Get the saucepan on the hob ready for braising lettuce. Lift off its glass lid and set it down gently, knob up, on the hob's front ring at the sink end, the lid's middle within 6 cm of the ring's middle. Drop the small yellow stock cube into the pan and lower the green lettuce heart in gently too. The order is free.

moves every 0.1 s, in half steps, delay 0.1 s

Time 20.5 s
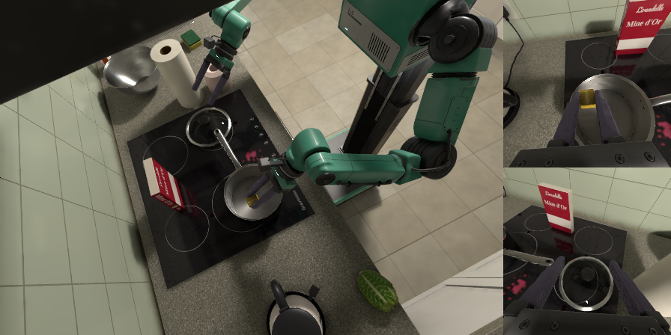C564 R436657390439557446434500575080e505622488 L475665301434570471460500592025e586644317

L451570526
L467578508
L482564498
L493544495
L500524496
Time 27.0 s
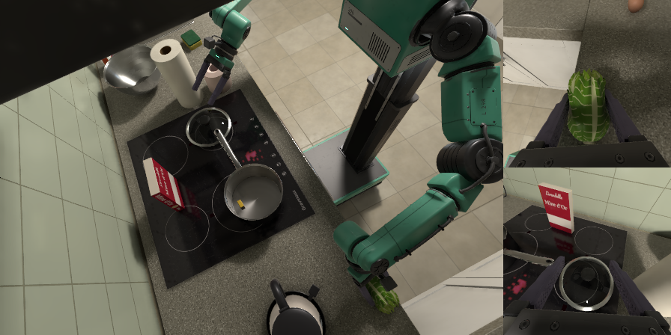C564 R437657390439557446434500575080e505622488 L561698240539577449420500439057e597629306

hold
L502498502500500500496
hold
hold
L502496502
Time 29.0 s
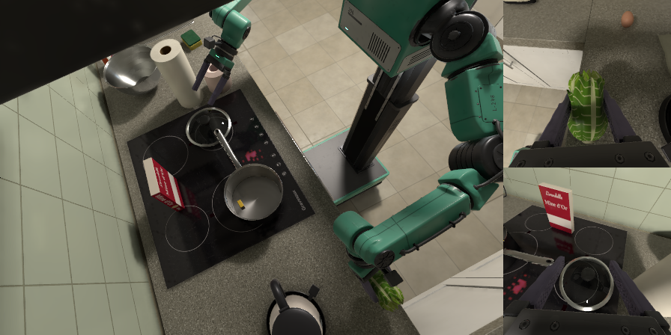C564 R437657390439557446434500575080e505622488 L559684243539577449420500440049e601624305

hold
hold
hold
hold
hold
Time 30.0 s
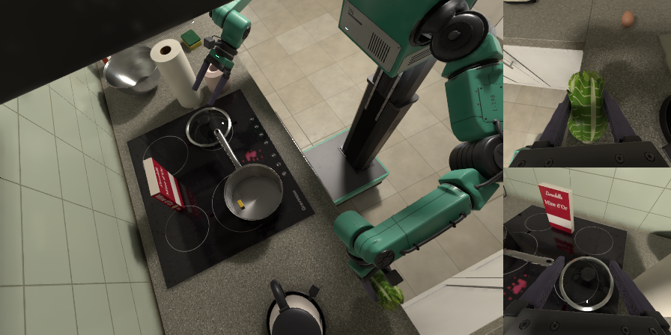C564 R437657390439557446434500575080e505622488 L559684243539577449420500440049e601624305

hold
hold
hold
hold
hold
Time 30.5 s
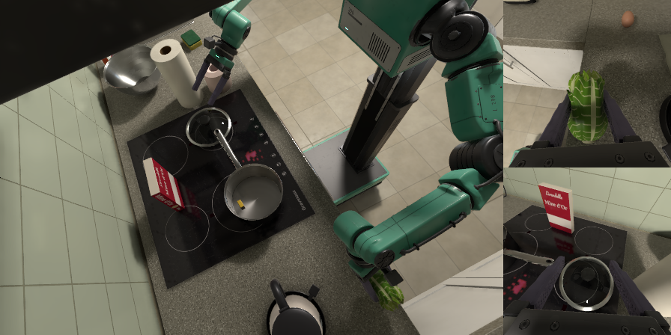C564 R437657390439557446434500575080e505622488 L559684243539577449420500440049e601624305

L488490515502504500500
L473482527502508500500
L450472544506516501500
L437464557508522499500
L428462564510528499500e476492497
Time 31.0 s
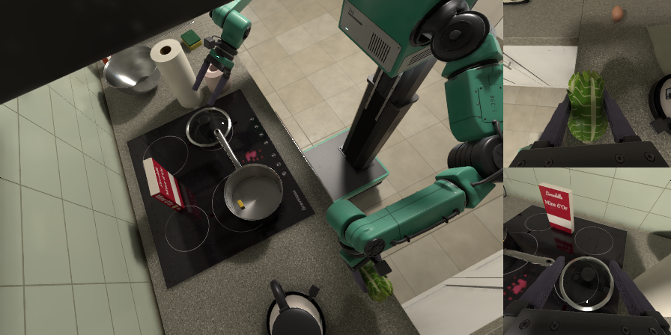C564 R437657390439557446434500575080e505622488 L551680250534578448415501447049e600624305

L426462566512532499500e476490497
L428464564514534500500
L432470560514536500500
L435474557514536502500
L437476557514534502500e470494500
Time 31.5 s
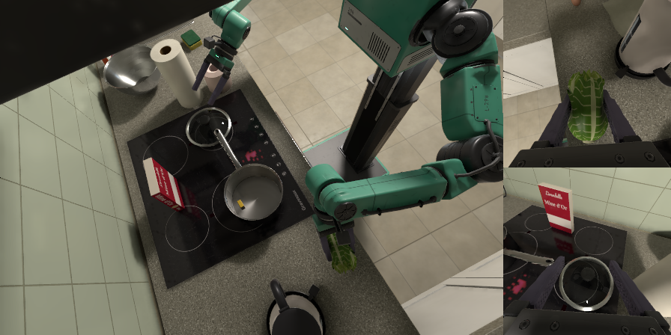C564 R437657390439557446434500575080e505622488 L532671266519584449403507476049e594622304

L439476555514534500500e468490500
L437478557514534500500
L437482557514534502500
L439484557514536502500
L439486557514536502500
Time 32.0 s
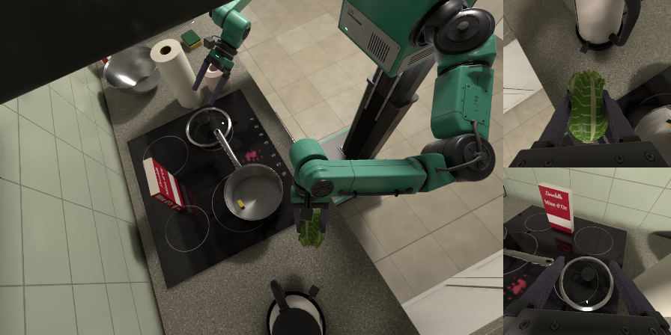C564 R437657390439557446434500575080e505622488 L513666282502591458401507512049e584622305

L436488561514534500500
L432492562514534500500
L430494566514534502500
L425502570512534501500
L425514572512534501500
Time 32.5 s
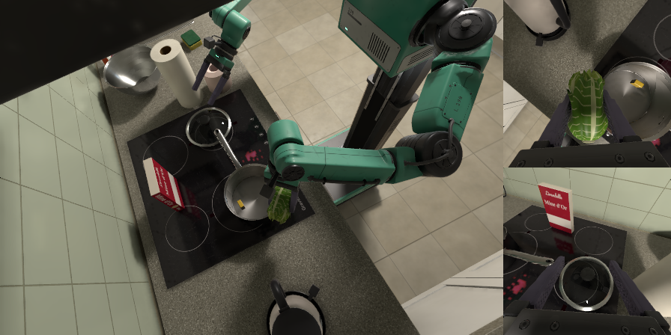C564 R437657390439557446434500575080e505622488 L496664297492595470408505540049e574622309

L428530566512530501500
L437548557510524501500
L453570541506516503500
L471584527502508502500
L486582512
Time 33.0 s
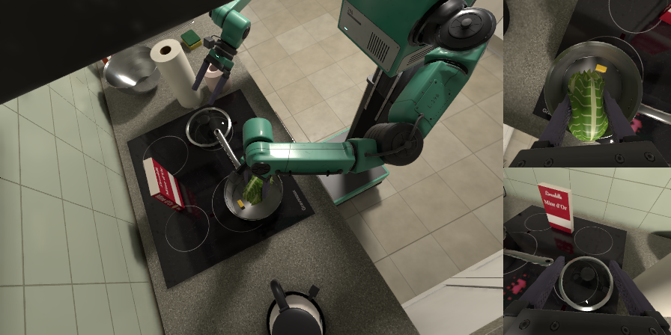C564 R436657390439557446434500575080e505622488 L479677312486597480419501559049e560625318

L498572502
L502552496
L504536498
L504526500
L502520500
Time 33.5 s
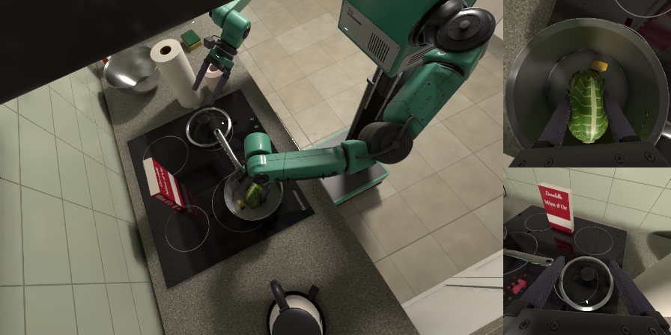C564 R437657390439557446434500575080e505622488 L477693313486597480420501559049e559630322

L502510498
hold
L504500498
hold
hold
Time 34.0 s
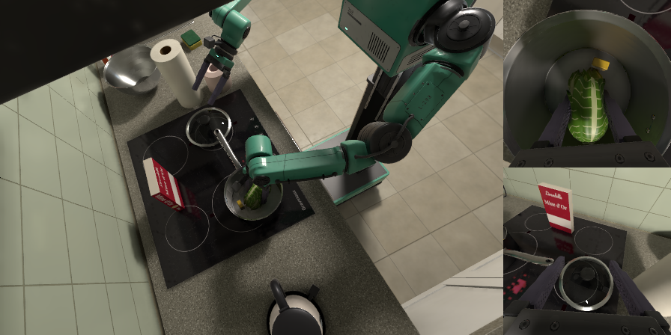C564 R437657390439557446434500575080e505622488 L477695312486597480420500559049e559631322

hold
hold
hold
hold
hold
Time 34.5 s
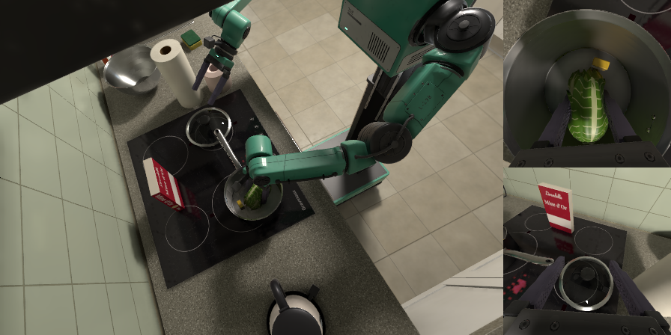C564 R437657390439557446434500575080e505622488 L477695312486597480420500559049e559631322

L502500500502500500531
hold
hold
hold
L504494500
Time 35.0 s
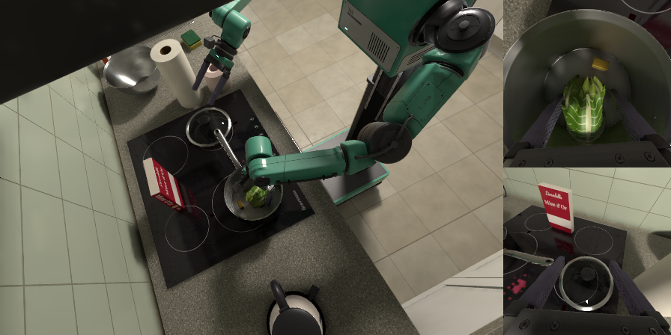C564 R437657390439557446434500575080e505622488 L477695312486597481420500559080e559631322

L504478502
L504460502
L505436505
L507416505498500502500
L511408505496500503500
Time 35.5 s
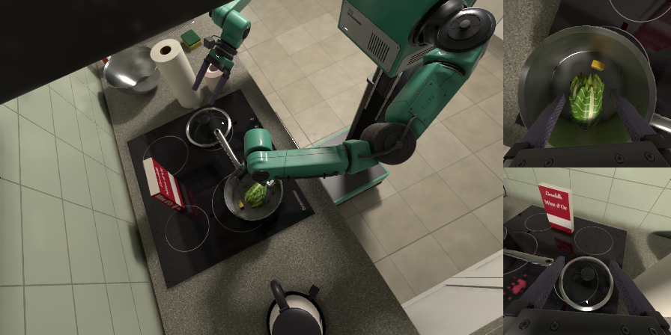C564 R437657390439557446434500575080e505622488 L478685313485597480420500559080e559629321

L513412506491500505500
L514426504482500512500e512490485
L512442501476500517500
L510452499473500521500
L510454499471500521500
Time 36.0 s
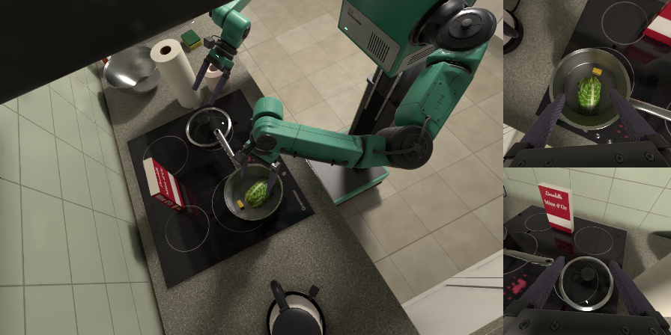C564 R437657390439557446434500575080e505622488 L480665314475591466420500560080e564625315

L510454501471500521500
L512454501471500521500e516482484
L516454502471500521500e514474484
L518452504474498519500e512470483
L518458504480498516500e505470489
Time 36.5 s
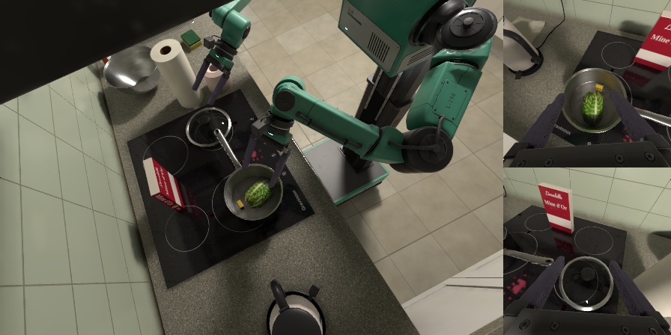C564 R437657390439557446434500575080e505622488 L483653314458572445420500560080e569621310

L516466504485500510500e505474491
L510480501e500484496
hold
hold
hold
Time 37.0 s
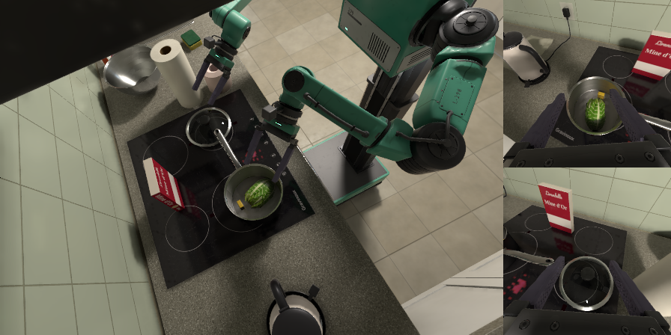C564 R437657390439557446434500575080e505622488 L485648315454564438420500560080e571616308

hold
hold
hold
L504500498
hold
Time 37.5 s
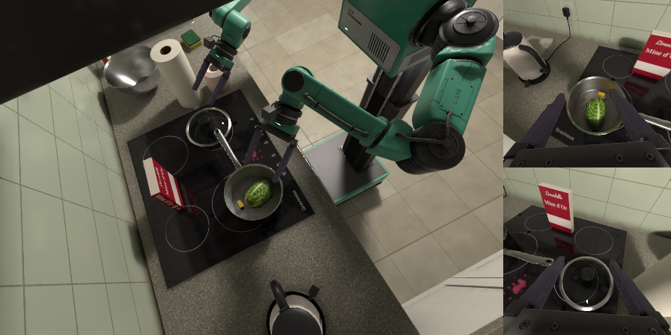C564 R437657390439557446434500575080e505622488 L485648315454564438420500560080e571616308

hold
hold
hold
hold
hold
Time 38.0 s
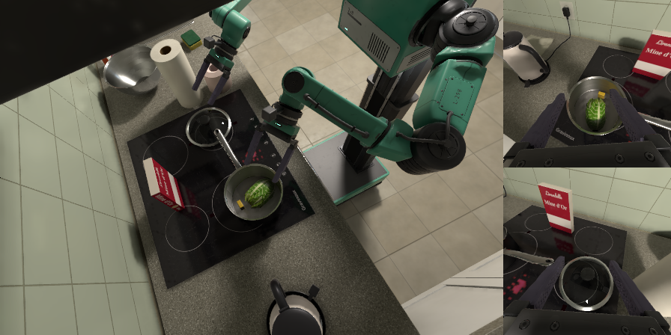C564 R437657390439557446434500575080e505622488 L486648315454564438420500560080e571616308

hold
L502498500
hold
hold
hold
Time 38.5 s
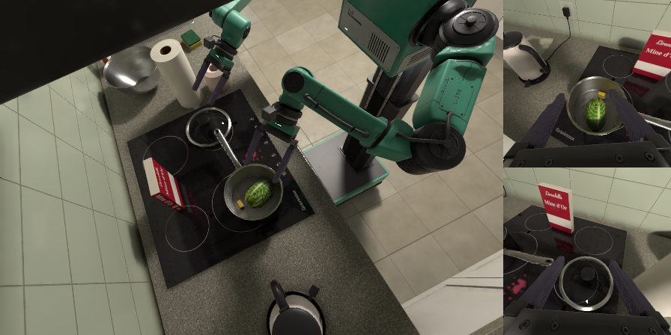C564 R437657390439557446434500575080e505622488 L485648315454564438420500560080e571616308

hold
hold
hold
hold
hold
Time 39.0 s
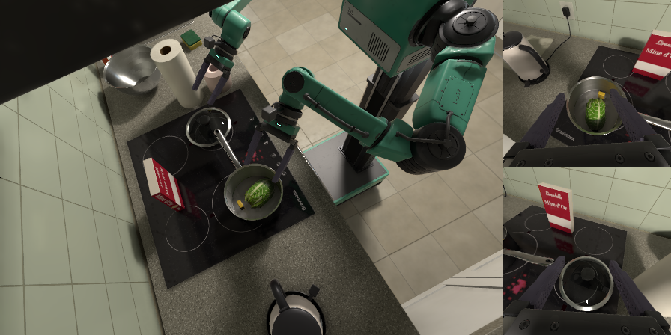C564 R437657390439557446434500575080e505622488 L485648315454564438420500560080e571616308

done
